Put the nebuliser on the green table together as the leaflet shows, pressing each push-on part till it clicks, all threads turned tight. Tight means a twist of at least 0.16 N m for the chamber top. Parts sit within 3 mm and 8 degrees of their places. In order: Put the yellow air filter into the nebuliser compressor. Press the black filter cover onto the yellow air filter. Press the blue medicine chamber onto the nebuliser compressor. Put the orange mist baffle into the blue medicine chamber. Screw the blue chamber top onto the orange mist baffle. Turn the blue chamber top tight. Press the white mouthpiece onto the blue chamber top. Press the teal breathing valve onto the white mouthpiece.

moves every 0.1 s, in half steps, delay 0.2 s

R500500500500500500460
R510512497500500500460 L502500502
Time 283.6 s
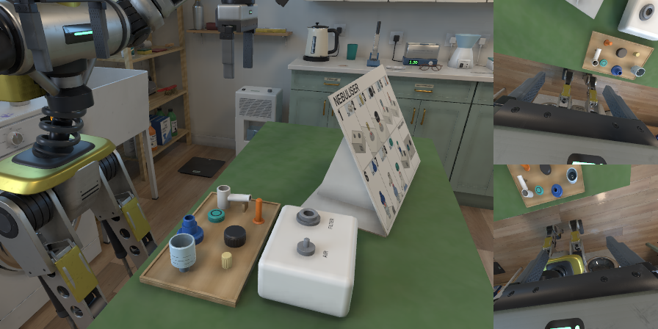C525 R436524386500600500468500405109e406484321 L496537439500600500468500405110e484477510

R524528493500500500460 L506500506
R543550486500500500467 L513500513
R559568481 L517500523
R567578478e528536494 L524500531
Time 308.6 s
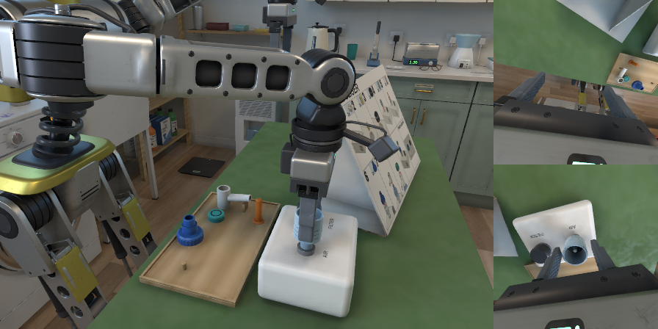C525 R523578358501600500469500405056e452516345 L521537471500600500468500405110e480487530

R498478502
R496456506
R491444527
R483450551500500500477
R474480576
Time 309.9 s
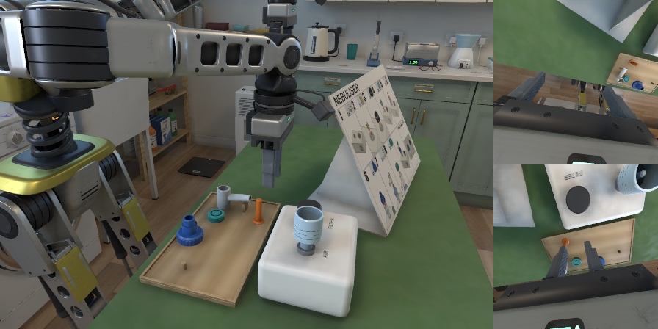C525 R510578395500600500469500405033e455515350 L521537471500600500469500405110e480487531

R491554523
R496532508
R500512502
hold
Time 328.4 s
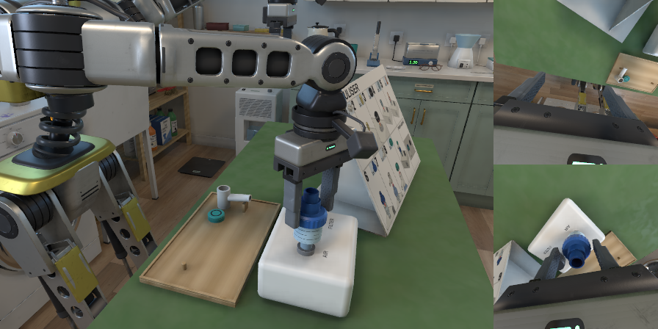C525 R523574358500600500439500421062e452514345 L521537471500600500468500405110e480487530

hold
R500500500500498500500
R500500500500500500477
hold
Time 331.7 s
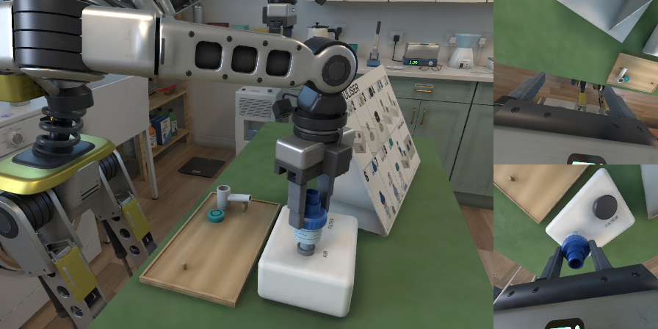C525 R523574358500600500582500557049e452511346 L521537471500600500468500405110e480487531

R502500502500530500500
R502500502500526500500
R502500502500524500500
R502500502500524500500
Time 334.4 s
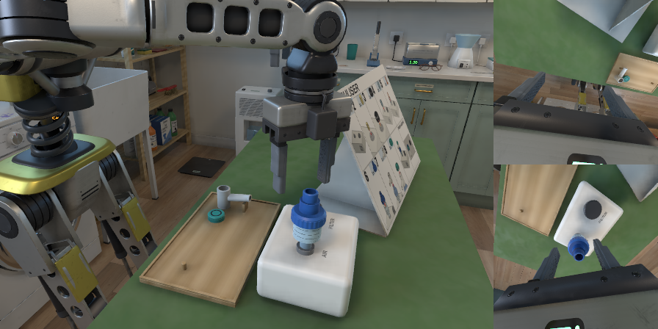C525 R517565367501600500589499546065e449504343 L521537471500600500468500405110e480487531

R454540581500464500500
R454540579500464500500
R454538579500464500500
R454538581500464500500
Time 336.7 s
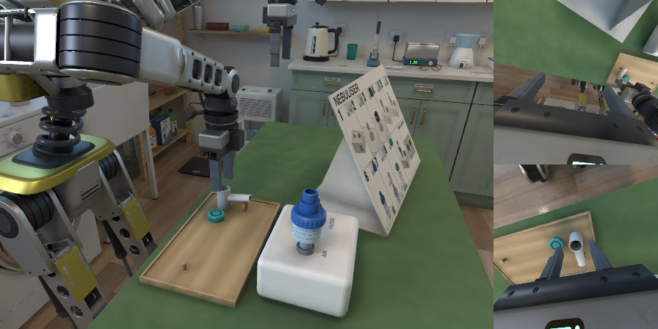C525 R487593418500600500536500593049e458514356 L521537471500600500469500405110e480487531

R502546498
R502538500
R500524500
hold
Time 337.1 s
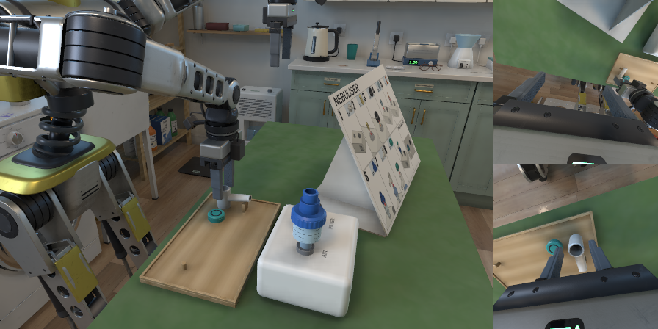C525 R488600417500600500536500593049e458519357 L521537471500600500469500405110e480487531

hold
R500500500500500500468
R500500500
hold
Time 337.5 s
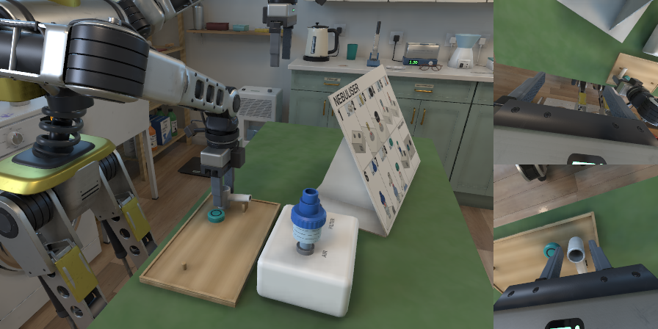C525 R488602417500600500536500593031e458519357 L521537471500600500468500405110e480487531

hold
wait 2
R500476500
R502452498
R511434479
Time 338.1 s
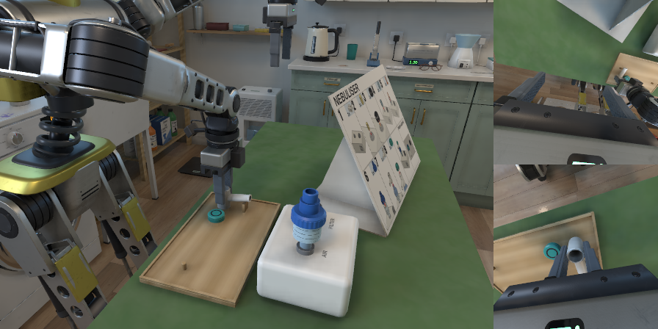C525 R487600417500600500536500593028e458518357 L521537471500600500468500405110e480487531

R524428459
R535430440
R542438428
R546444419
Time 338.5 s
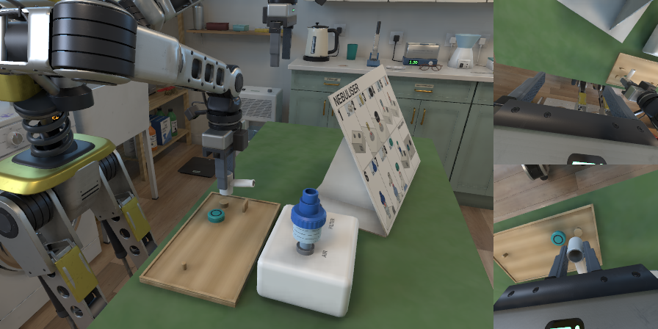C525 R492586410500600500536500593028e455511351 L521537471500600500468500405110e480487531

R548446419
R546446419
R546446419
R546446419
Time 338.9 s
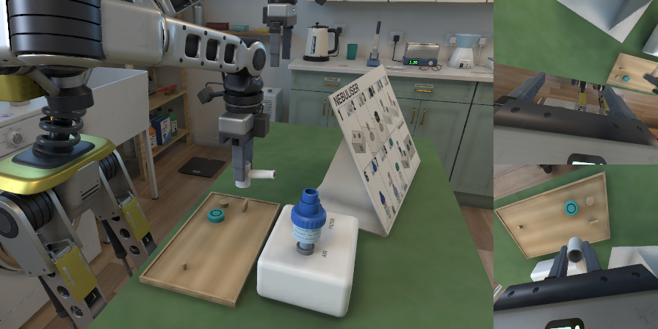C525 R501575395500600500536500593028e450506344 L521537471500600500468500405110e480487531

R546446419
R548446419
R546446421498498500500
R546446421
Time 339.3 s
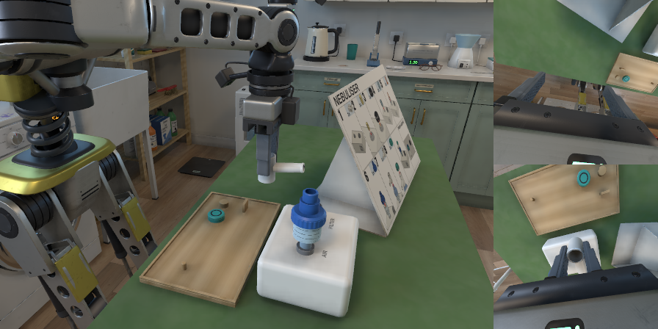C525 R511564378500600501536500593028e448503342 L521537471500600500468500405110e480487531

R544454423
R535486440
R524514461
R511520479
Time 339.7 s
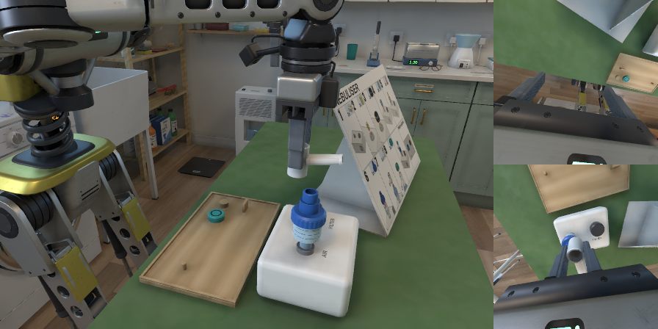C525 R521553362500600500535500594028e451502346 L521537471500600500469500405110e480487531

hold
hold
hold
hold
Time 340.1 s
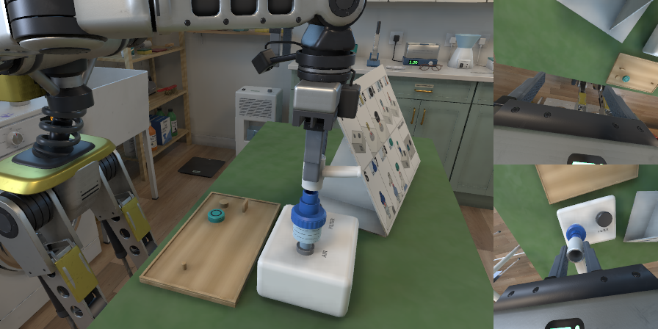C525 R523556358500600500535500594028e452504347 L521537471500600500468500405110e480487531

hold
R500504502500504500500
R500508504500508500500
R500512502
R500512500
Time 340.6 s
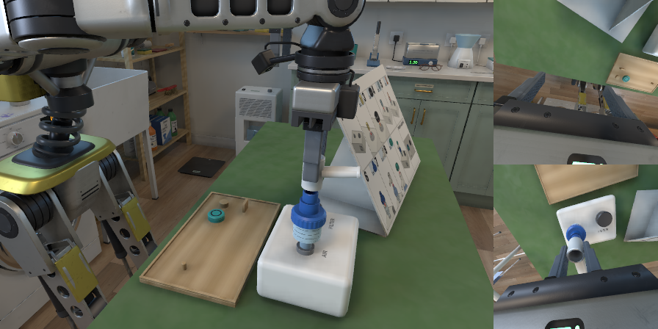C525 R523557358500600500538500593028e452504347 L521537471500600500468500405110e480487531

R500512500
R500510500
R500510500
R500512502
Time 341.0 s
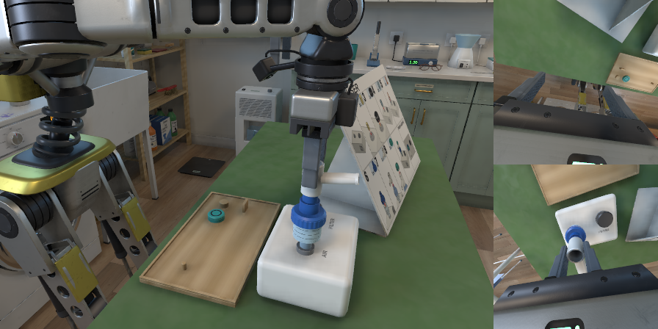C525 R523559358500600499538501592028e452505347 L521537471500600500468500405110e480487531

R500516500
R500518500
R500518502
R500520502
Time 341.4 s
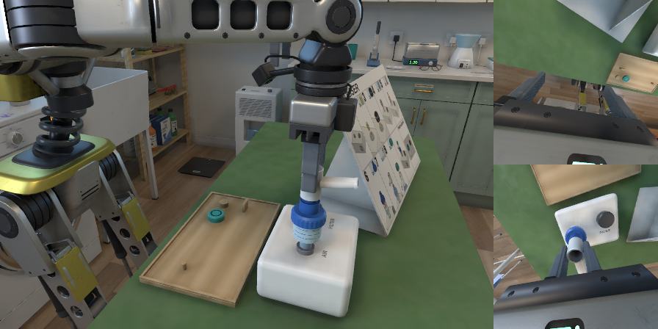C525 R523561358500600499538500592028e452506346 L521537471500600500468500405110e480487531

R500524500
R500528500
R500528500
R500530502
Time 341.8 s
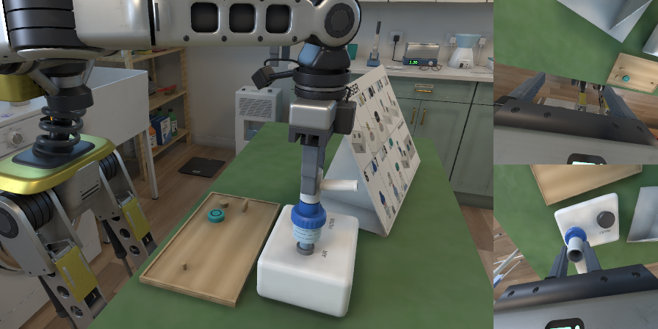C525 R523562358500600499538500592028e452506346 L521537471500600500468500405110e480487531

R500534500
R502502500500500500500
hold
hold
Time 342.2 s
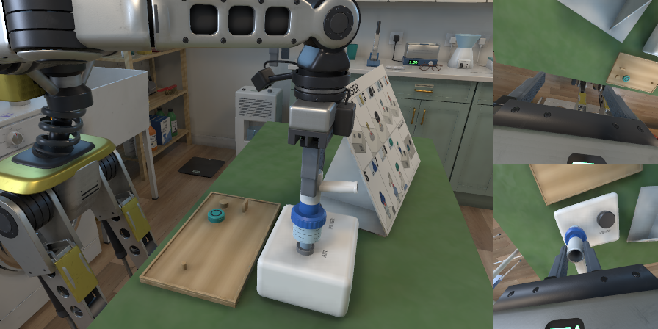C525 R523562358501600499538500592028e452506346 L520537471500600500469500405110e480487531

R500502500500500500500
hold
hold
hold
R500500502
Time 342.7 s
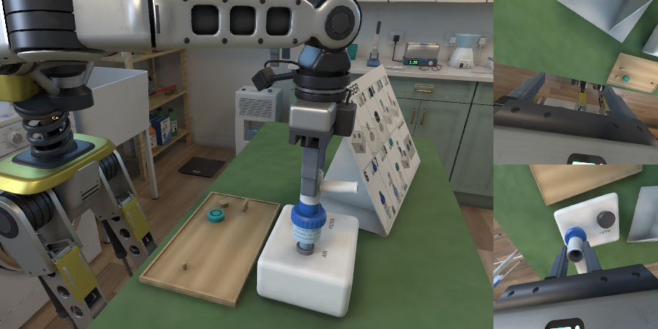C525 R523562358500600499538500592028e451506346 L521537471500600500468500405110e480487531

hold
hold
R500496500
hold
R500494502
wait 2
R500496500502500500515
hold
R500498502500500500500
hold
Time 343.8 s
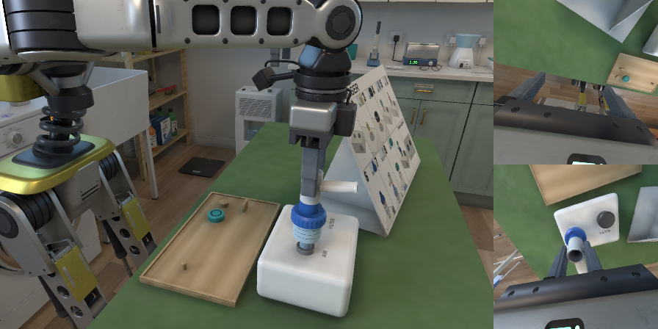C525 R523561358501600500538500592043e451506346 L521537471500600500468500405110e480487531

hold
hold
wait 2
R500476498
R498450502500502500500
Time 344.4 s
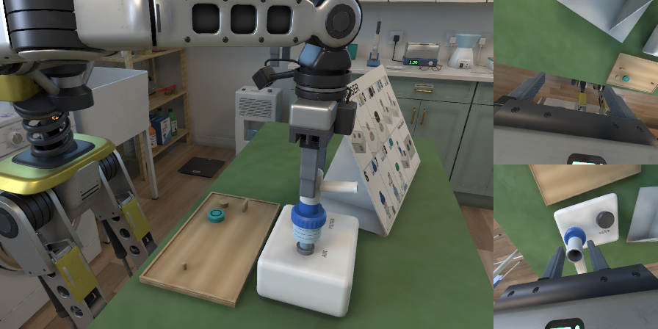C525 R523562359500600500538500592043e452506346 L521537471500600500468500405110e480487531

R485434519500508500500
R468442540500514500513
R453484557500518500500
R446532567500522502500
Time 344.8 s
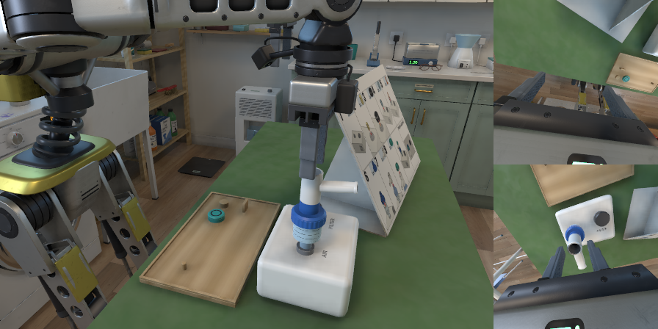C525 R521552361500600500542500591044e449500345 L521537471500600500469500405110e480487531

R444562569500524502500
R446570569502524500500
R446572567502526500500
R446570567500526502500
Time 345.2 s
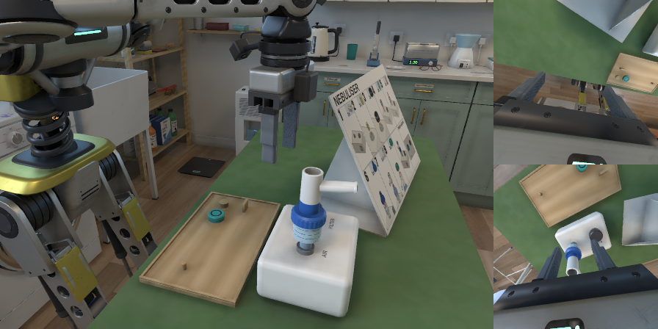C525 R509558375500600499556500583056e446502339 L521537471500600500468500405110e480487531

R446572567500526502500
R448572567502526500500
R448572567502524500500e515520513
R448572565500522500500
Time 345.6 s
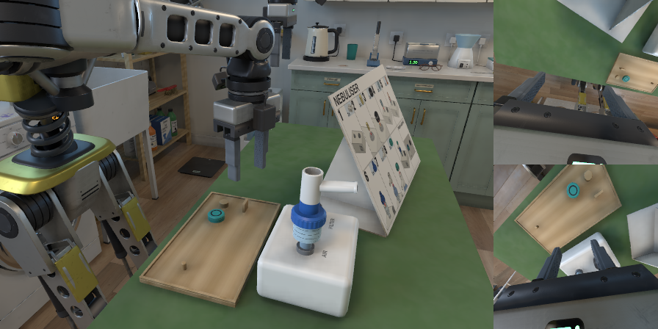C525 R496576391500600500572500569056e447507340 L521537471500600500469500405110e480487531

R453578559500522500500
R461584550500520500500
R474578534502514502500
R487562517502508500500
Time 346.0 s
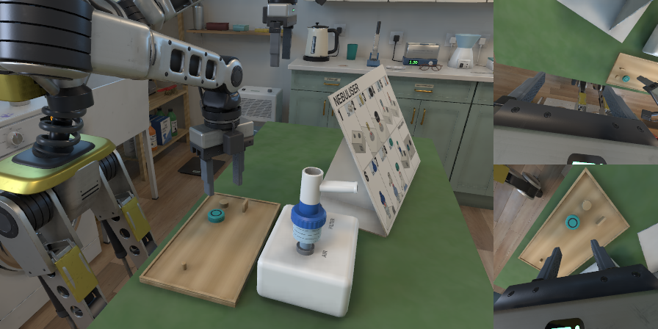C525 R487590402500600500581500558056e451513345 L521537471500600500468500405110e480487531

R496536504500504500500
hold
hold
hold
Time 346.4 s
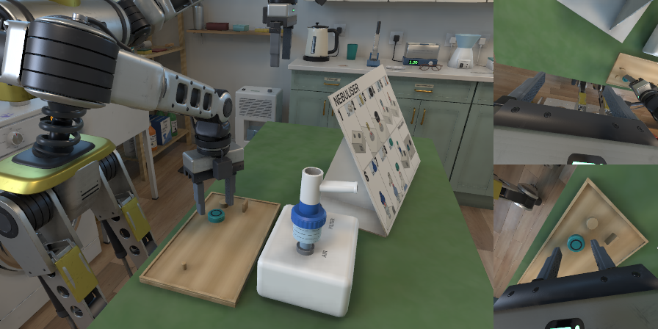C525 R484601405500600500584500554056e453518347 L521537471500600500468500405110e480487531

hold
R500508500
R500518502
R500522502
R502518500
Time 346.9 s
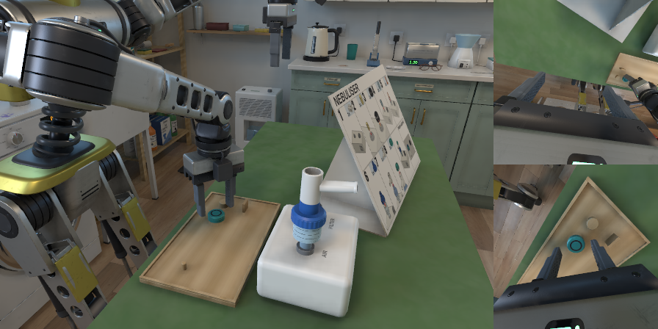C525 R484603405500600500584500554056e453519347 L521537471500600500468500405110e480487531

R500510500
R500504500
hold
R500500500500500500468
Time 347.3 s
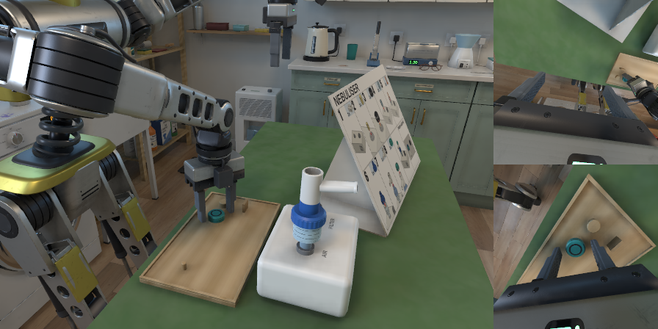C525 R484605405500600500584500554056e453521347 L521537471500600500468500405110e480487531

hold
hold
hold
hold
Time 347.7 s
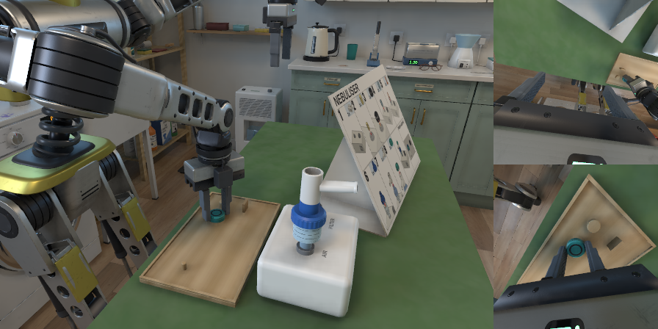C525 R484605405500600500584500554035e453521347 L521537471500600500468500405110e480487531

hold
R500480500
R504456496
R515434481
R528424464e485456479
R539426450e483456479
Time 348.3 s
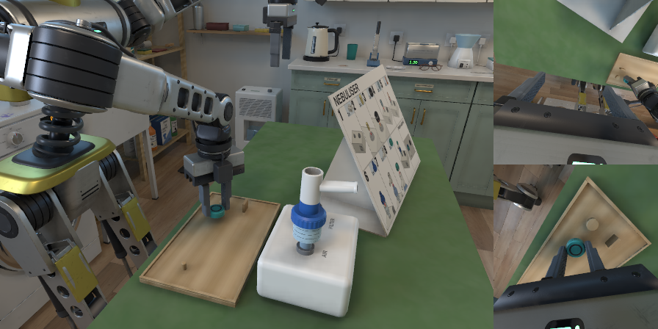C525 R485597404500600500584500554035e452516345 L521537471500600500468500405110e480487531

R547430441
R549434437
R551432437
R549434437
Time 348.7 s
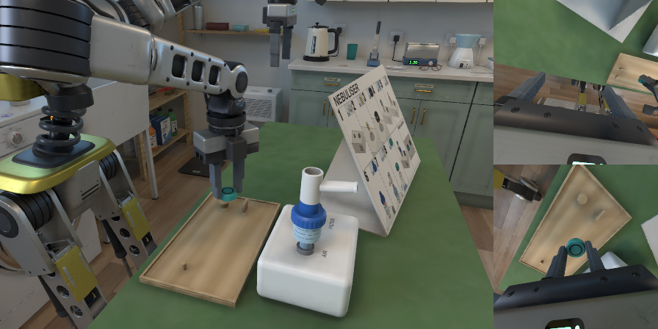C525 R493583394500600500584500554035e448508341 L521537471500600500468500405110e480487531

R549434437
R551436437
R551434437
R549434437
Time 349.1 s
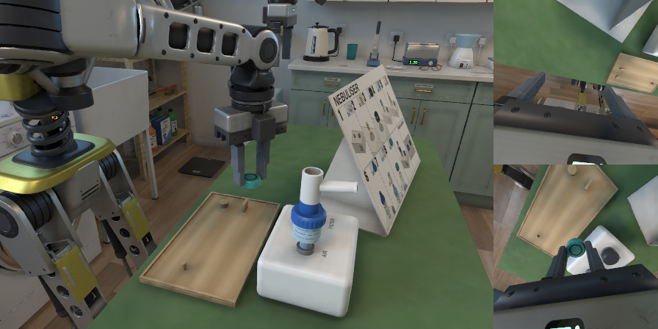C525 R504569381499600500584500554035e446504339 L521537471500600500469500405110e480487531

R549434437
R549438439
R547444439
R537474452498500498500
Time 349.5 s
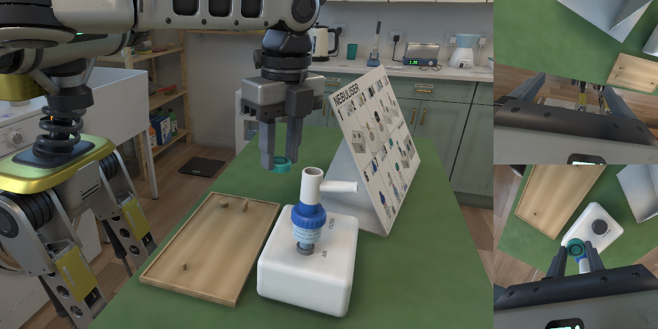C525 R516553366499600501584500554035e448500343 L521537471500600500469500405110e480487531

R526506468
R513516483
hold
hold
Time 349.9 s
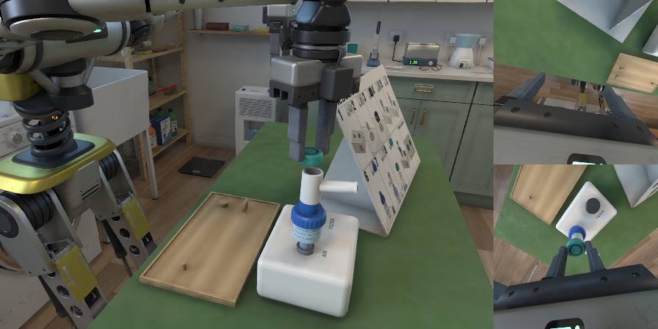C525 R522552359500600500584500554035e451501347 L521537471500600500468500405110e480487531

R500500500
hold
hold
hold
R500502500
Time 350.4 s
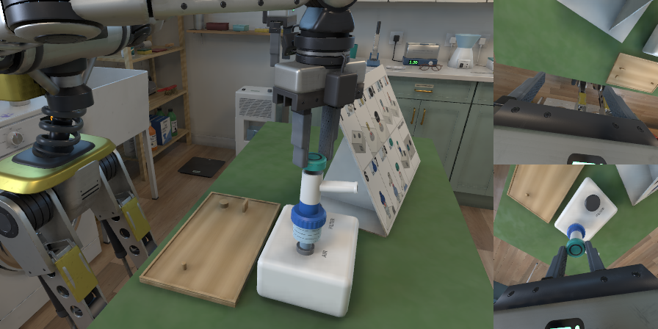C525 R522552358500600500584500554035e451501347 L521537471500600500468500405110e480487531

R502506500
R502510500
R502510500
R500510500
R500512500
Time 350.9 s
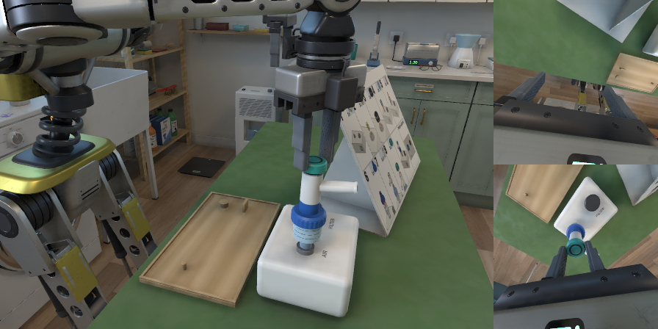C525 R523553358500600500584500554035e451502347 L521537471500600500468500405110e480487531

R498512500
R500510500
R500510500
R500512500
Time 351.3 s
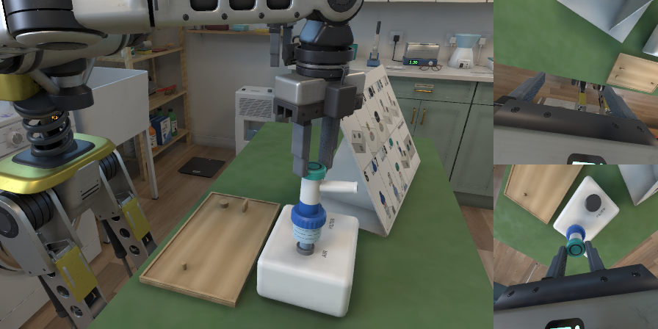C525 R523555358500600500584500554035e451503347 L521537471500600500468500405110e480487531

R500516500
R500520500
R500522500
R500528500
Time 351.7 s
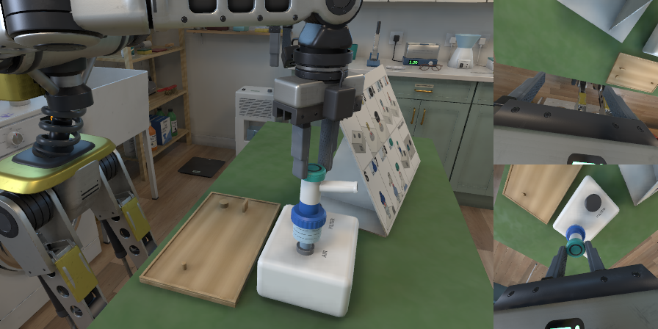C525 R522556358501600500584500554035e451503346 L521537471500600500468500405110e480487531

R500532500
R500536500
R502502498500500502500
hold
